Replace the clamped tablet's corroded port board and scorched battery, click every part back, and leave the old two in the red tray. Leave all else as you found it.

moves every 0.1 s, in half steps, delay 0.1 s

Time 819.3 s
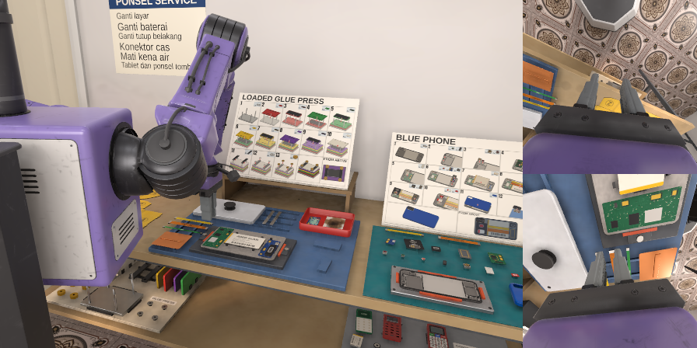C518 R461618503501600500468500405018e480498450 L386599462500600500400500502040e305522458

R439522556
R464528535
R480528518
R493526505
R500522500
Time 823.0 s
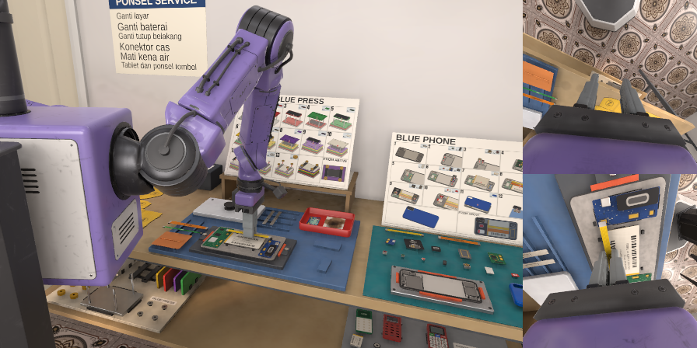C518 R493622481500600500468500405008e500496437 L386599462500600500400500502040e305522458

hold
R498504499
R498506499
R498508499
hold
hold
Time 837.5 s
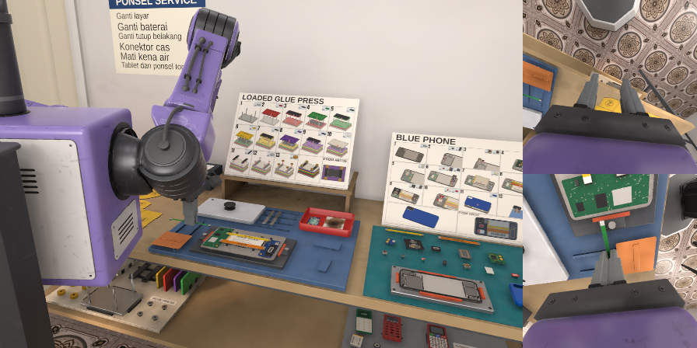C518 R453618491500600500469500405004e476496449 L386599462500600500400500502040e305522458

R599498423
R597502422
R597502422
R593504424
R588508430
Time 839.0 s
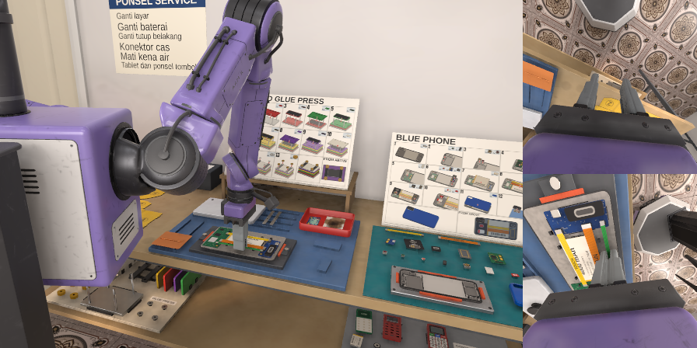C518 R488622465500600500468500405004e495490433 L386599462500600500400500502040e305522458

R500512500
R500516500
R498516499
R500512500
hold
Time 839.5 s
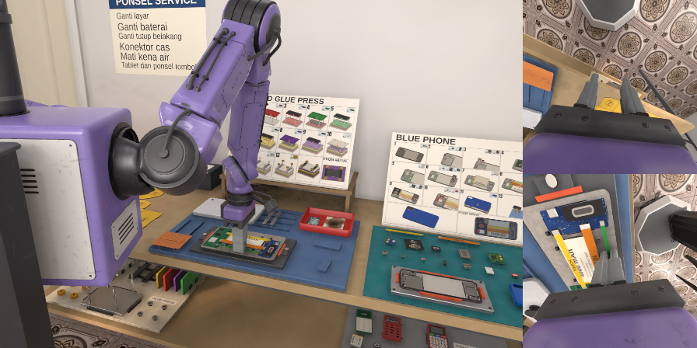C518 R487624465500600500468500405004e495491435 L386599462500600500400500502040e305522458

R501512498
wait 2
R500508500
R500504500499500502510
R500502500499500502507
R502502501500500500500
hold
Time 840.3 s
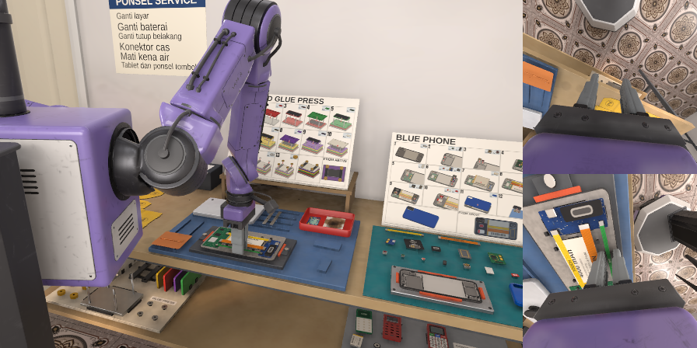C518 R487624465500600500468500405011e495491435 L386599462500600500400500502040e305522458

R500498500
R493484502
R479468506
R448464519
R416472530500500500508
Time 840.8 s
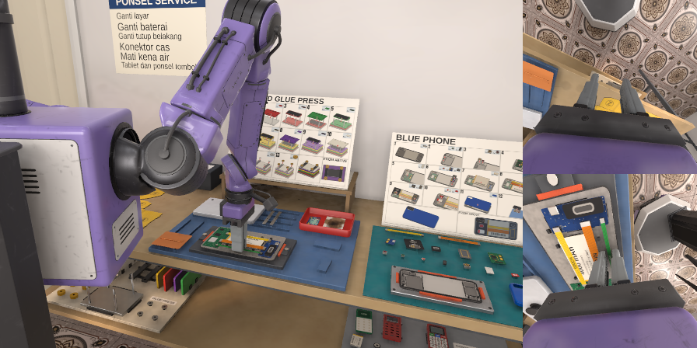C518 R486622465500600500468500405011e494489433 L386599462500600500400500502040e305522458

R395484540
R385494543e429502543
R385500543e428508544
R383500542e429512543
R383502542e434516539
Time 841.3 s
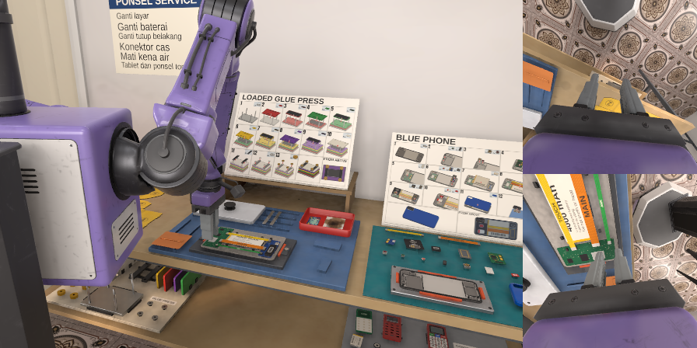C518 R465618473501600500468500405019e481488439 L386599462500600500400500502040e305522458

R387504540e438520537
R404510535e445524535
R425516529e455524530
R454520519e467522525
R477524509
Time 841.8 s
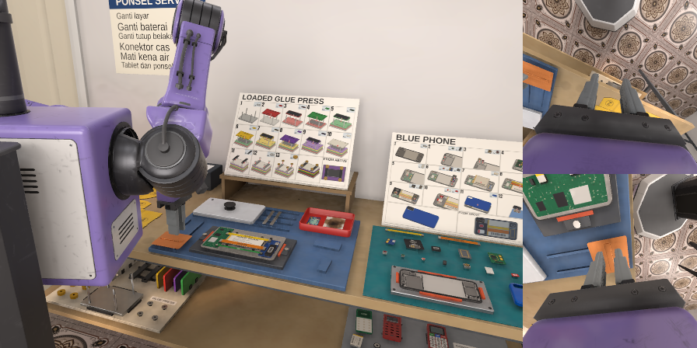C518 R443619481501600500468500405019e468492447 L386599462500600500400500502040e305522458

R493524502
R499522502
R500514500
hold
R500502500
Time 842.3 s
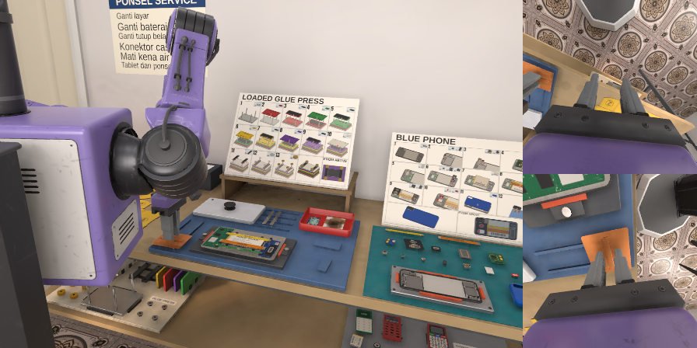C518 R440624482500600500468500405019e464496450 L386599462500600500400500502040e305522458

hold
hold
R502510501500498500500
R500516503500496500500
R500516503
hold
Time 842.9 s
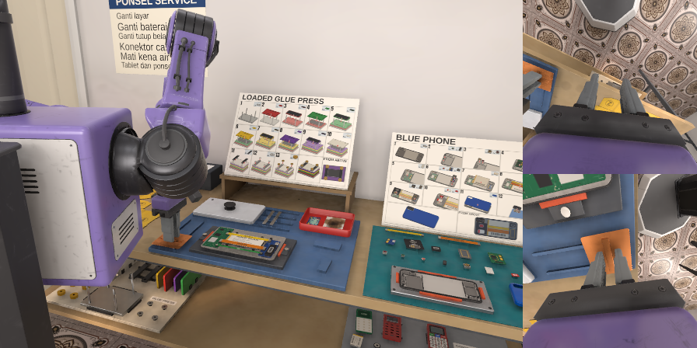C518 R440626482500600500469500405019e464497451 L386599462500600500400500502040e305522458

R502504501500500500480
hold
hold
hold
R502500501
R507482501
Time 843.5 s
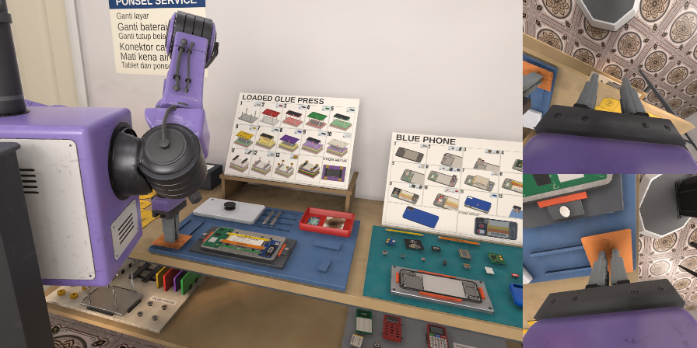C518 R440626483500600500470500405010e464497451 L386599462500600500400500502040e305522458

R518460500
R553448495
R591452487
R620470482
R632488481
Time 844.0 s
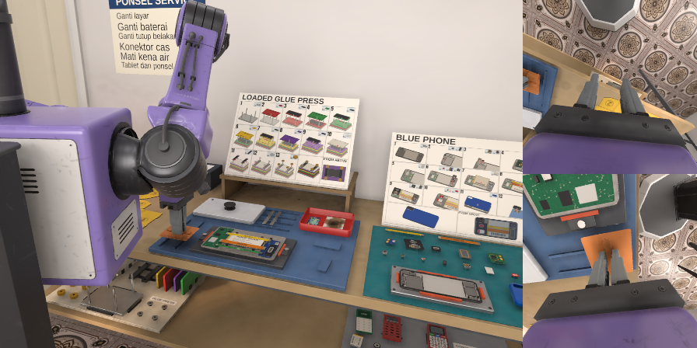C518 R448619482500600500470500405010e472492446 L386599462500600500400500502040e305522458

R636498482498502499500
R635502481e576498461
R629502481e570502462
R620506482e562506465
R594514486501502498500
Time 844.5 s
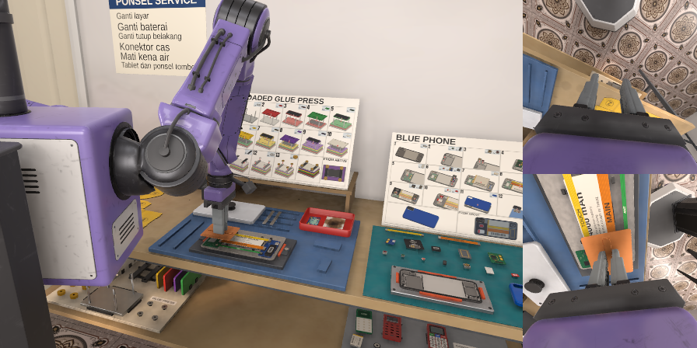C518 R476617478499600500469500405010e491491437 L386599462500600500400500502040e305522458

R566520492
R534516497
hold
hold
R500500500
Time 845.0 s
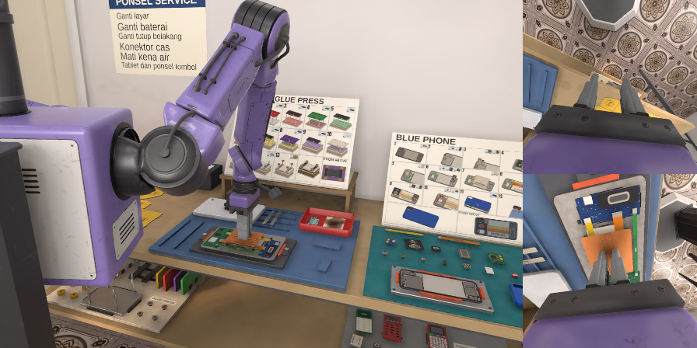C518 R490620476500600500468500405010e498493435 L386599462500600500400500502040e305522458

hold
R500502500
R500506500
R500510500
R500514500
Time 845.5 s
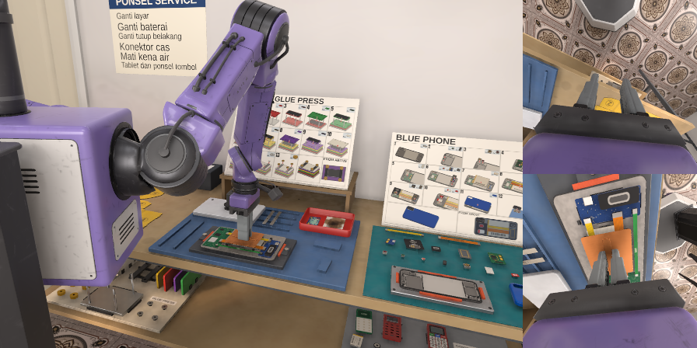C518 R490621476500600500468500405010e498493435 L386599462500600500400500502040e305522458

R500518500
R500518500
R500522500
R500528500
R500530500
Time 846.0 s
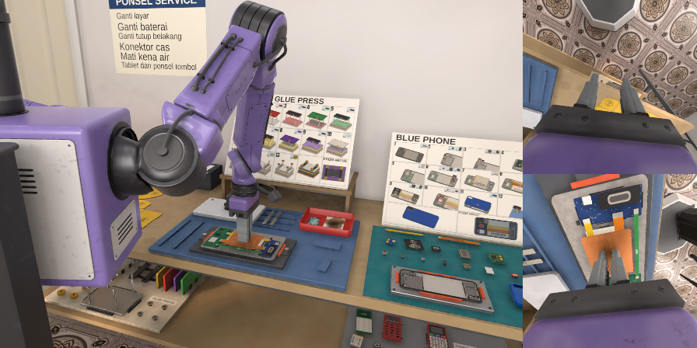C518 R490622476500600501468501405010e498494437 L386599462500600500400500502040e305522458

hold
hold
hold
R500516500
R501504498497500503510
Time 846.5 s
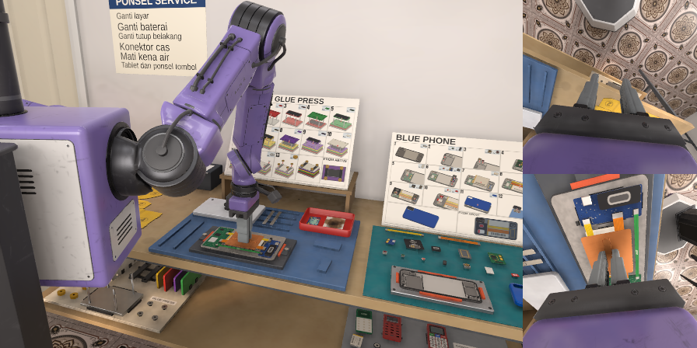C518 R490622476501600501468501405010e498494437 L386599462500600500400500502040e305522458

R500502500499500502507
R498502496
hold
R500500500
R504488511
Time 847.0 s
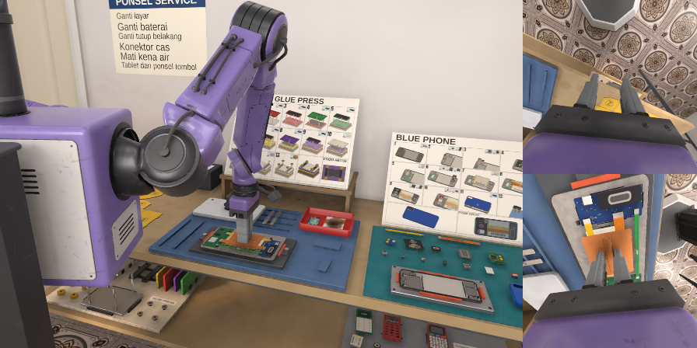C518 R490622476500600501468501405017e498494436 L386599462500600500400500502040e305522458

R510474529
R522470565
R532480596500500500519
R542490619
R544498626
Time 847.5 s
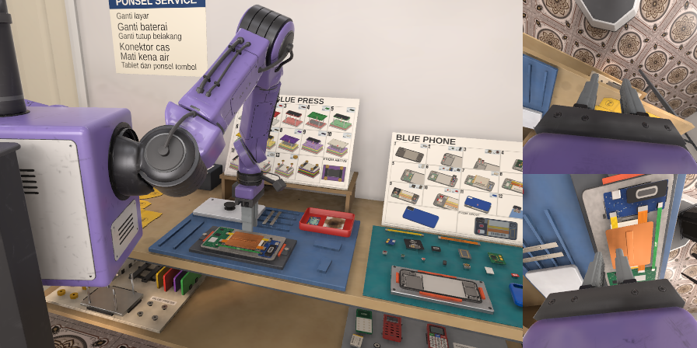C518 R494618488500600500468500405036e501496436 L386599462500600500400500502040e305522458

R544502629
R542502625e495568560
R538506611e489568558
R532512593e487564551
R521520563
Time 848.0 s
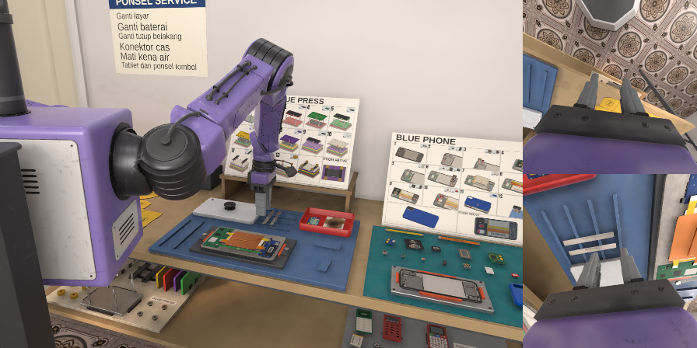C518 R503618515500600499468499405036e502510448 L386599462500600500400500502040e305522458

R512526536
R504526514
R502524504
hold
R500508500500500500500
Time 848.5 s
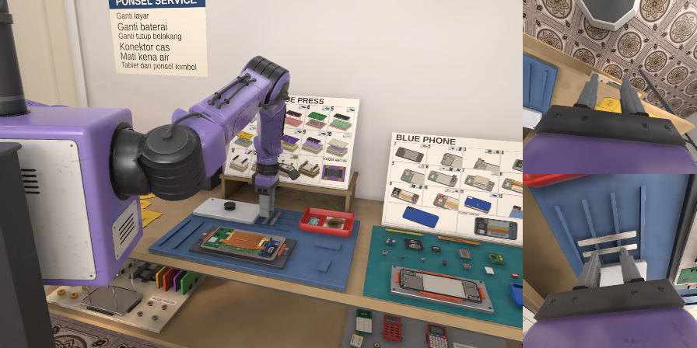C518 R505623521500600500468500405036e501518454 L386599462500600500400500502040e305522458

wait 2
R498500499
R498502499
R498508499
R500516500
R500516500
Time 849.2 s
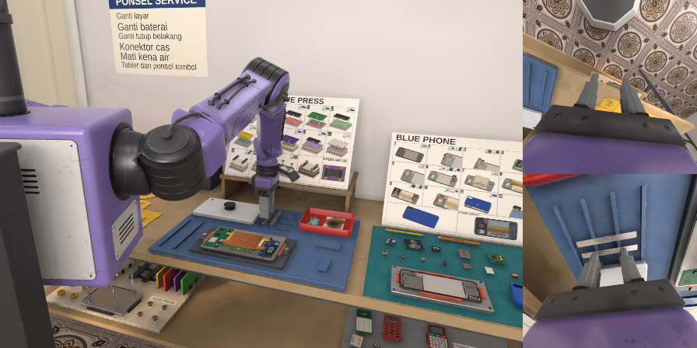C518 R505625521500600500469500405036e501519454 L386599462500600500400500502040e305522458

hold
hold
hold
R500504500500500500463
hold
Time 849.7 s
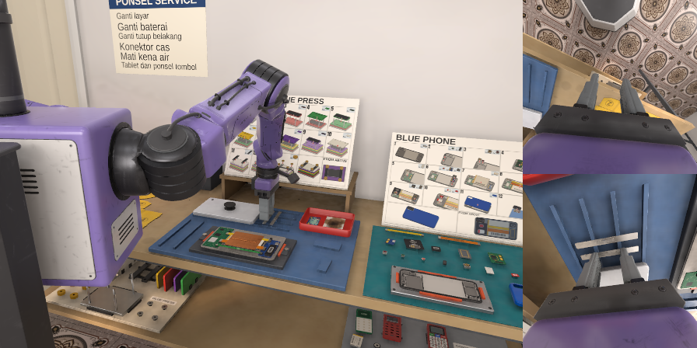C518 R505626521500600500469500405036e500520454 L386599462500600500400500502040e305522458

hold
hold
R501500498
R501482493
R499460479
R496448445
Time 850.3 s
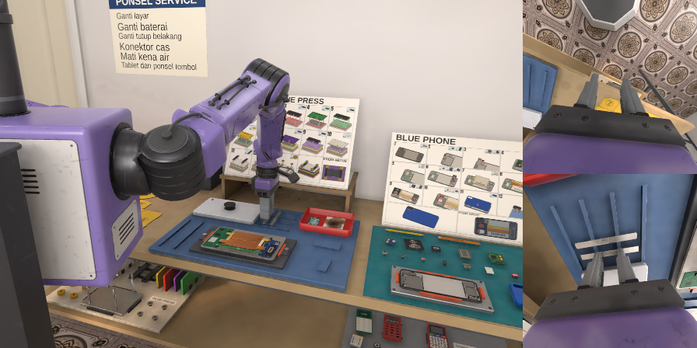C518 R505625520500600500469500405026e501520454 L386599462500600500400500502040e305522458

R492454406
R492472374e521420427
R492486362e517426426
R491496359e511434426
R492500362e509442429
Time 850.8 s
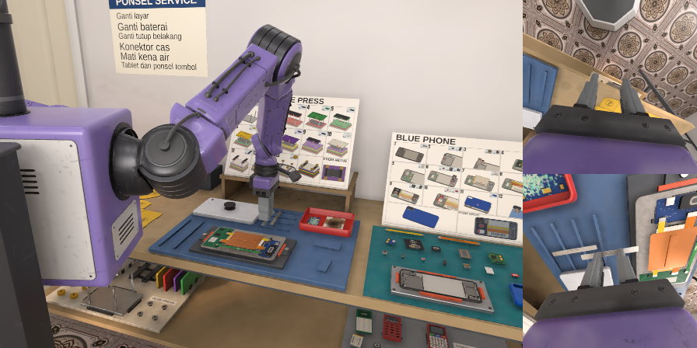C518 R504617498500600501468501405026e505504441 L386599462500600500400500502040e305522458

R491504366e503452436
R492506377e499460445
R493514404e497474466
R496520435e496488486
R499518466e497498500
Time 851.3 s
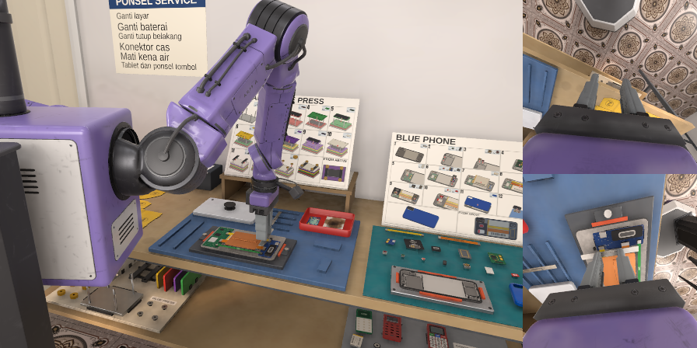C518 R503619473500600501468501405026e506494428 L386599462500600500400500502040e305522458

Re497500503
hold
hold
hold
R499504502
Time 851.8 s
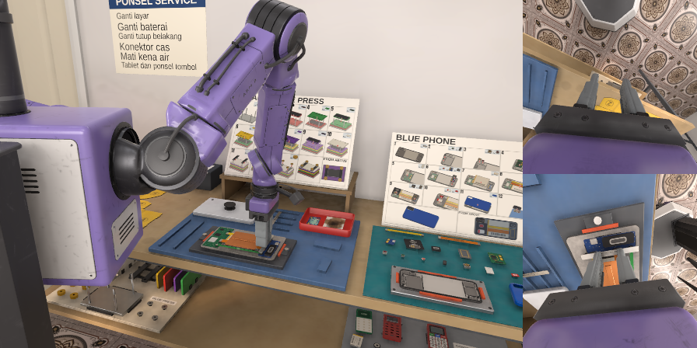C518 R503621470500600500468500405026e505493428 L386599462500600500400500502040e305522458

R499508502500498500500
R499514502
R497516500
R500518500
R499518502
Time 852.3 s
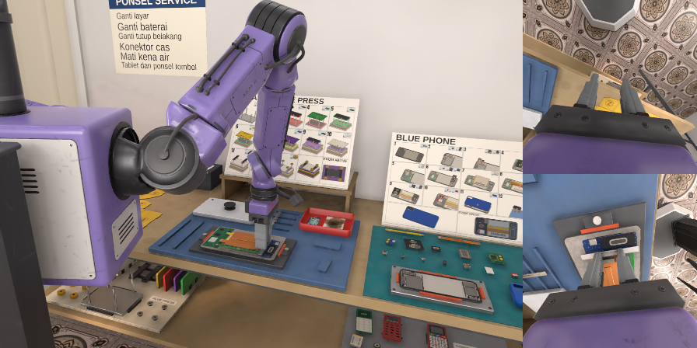C518 R502622470501600500469500405026e505494429 L386599462500600500400500502040e305522458

hold
hold
hold
R500510500
R498504499500500503510
R498502499500500503507
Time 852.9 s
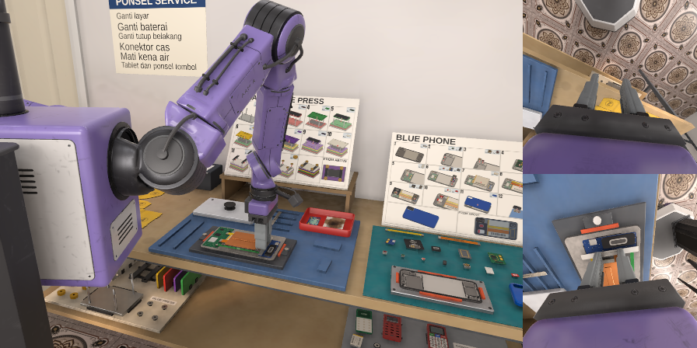C518 R502622470501600500469500405029e505494430 L386599462500600500400500502040e305522458

R498500499
R503486513
R506474533
R514472571
R522482603500500500503
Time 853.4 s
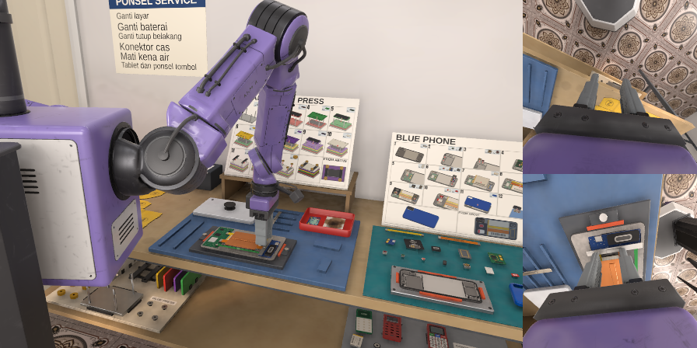C518 R503620473500600500469500405033e506494428 L386599462500600500400500502040e305522458

R527492625
R528498634e502556564
R528500636e494562570
R528502634e487566572
R525506621503502500500
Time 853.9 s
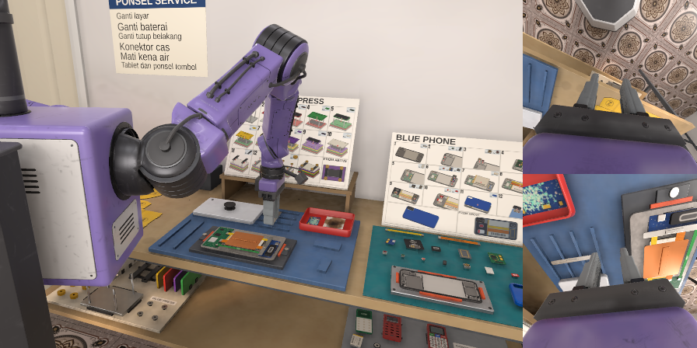C518 R508618501500600499469499405036e507504438 L386599462500600500400500502040e305522458

R522512603
R514518571
R508524540
R503526515
R501524506500500500500
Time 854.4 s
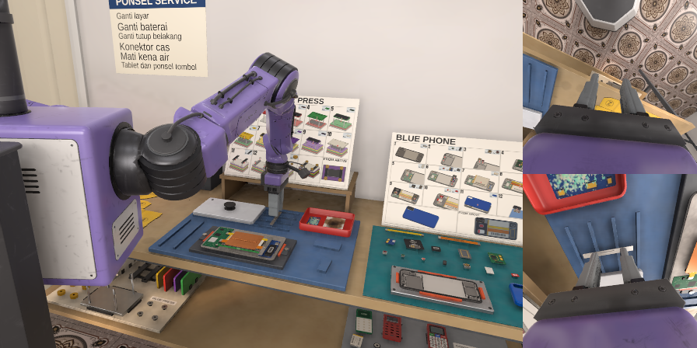C518 R512621518500600500468500405036e505517450 L386599462500600500400500502040e305522458

R500516500
hold
hold
hold
hold
R500500500
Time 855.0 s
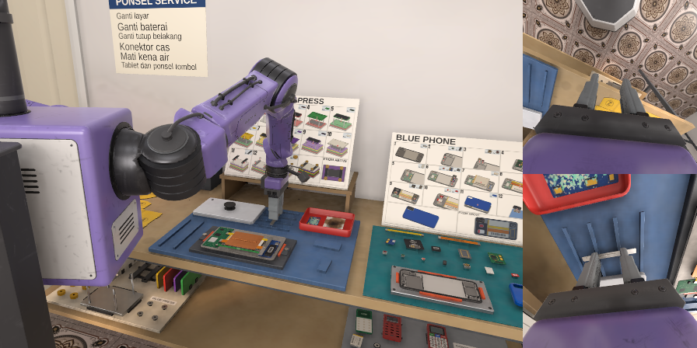C518 R512624518500600500468500405036e504519451 L386599462500600500400500502040e305522458

hold
R502506501
R500514503
R500516503
R500512503
hold
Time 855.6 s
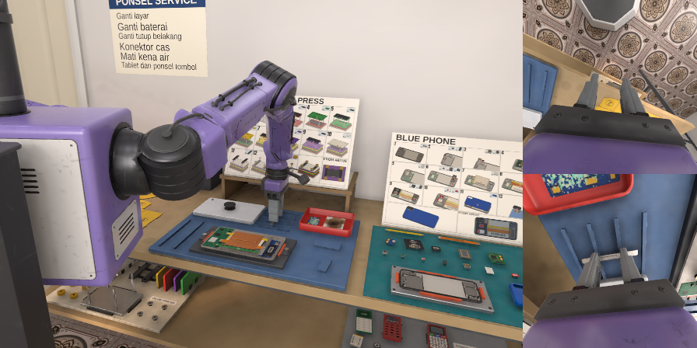C518 R512626519500600500468500405036e504521452 L386599462500600500400500502040e305522458

R500504500500500500464
hold
hold
hold
R498494499
R497474497
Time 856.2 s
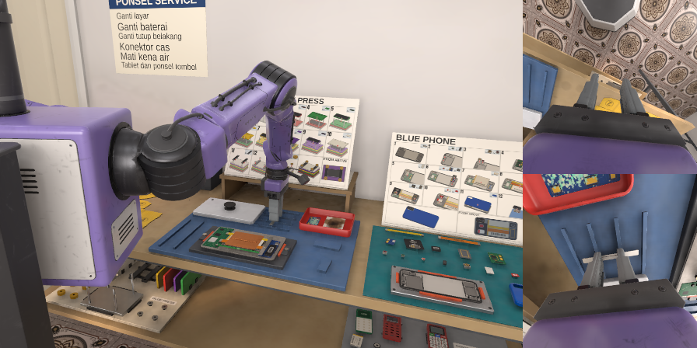C518 R512626519500600500468500405026e504521452 L386599462500600500400500502040e305522458

R481458482
R457450455
R434458428
R422474416e483424460
R416488410
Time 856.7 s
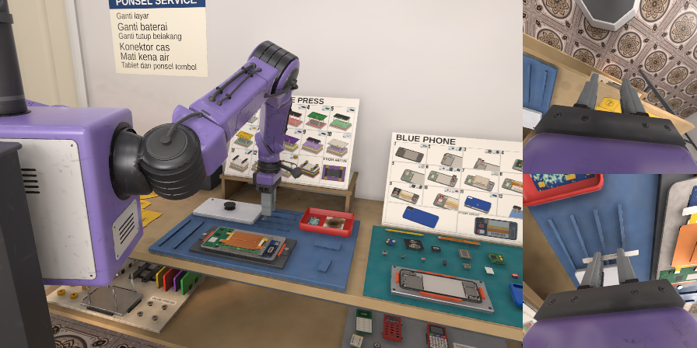C518 R504618511500600500468500405026e504511447 L386599462500600500400500502040e305522458

R414498409
R414500409
R413500408
R417502409
R422504416
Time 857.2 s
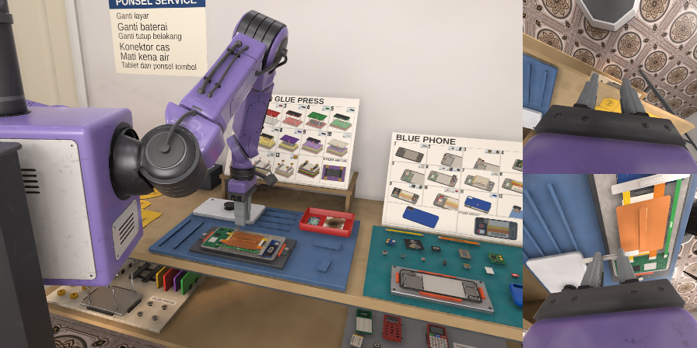C518 R486617491500600500468500405026e498498440 L386599462500600500400500502040e305522458

R438510431
R455518453
R476520473
hold
hold
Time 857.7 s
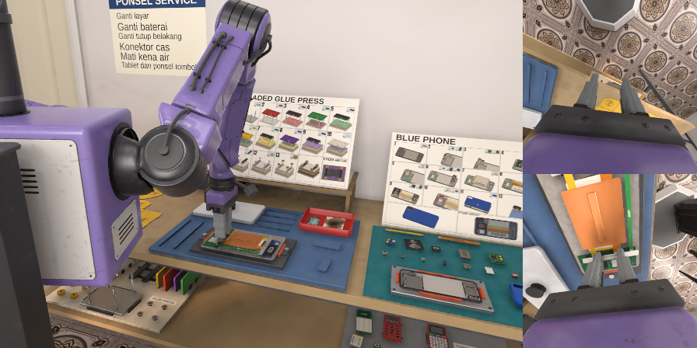C518 R475620479500600500468500405026e491493440 L386599462500600500400500502040e305522458

hold
hold
R499504502
R500510503
R500516503
R500518500
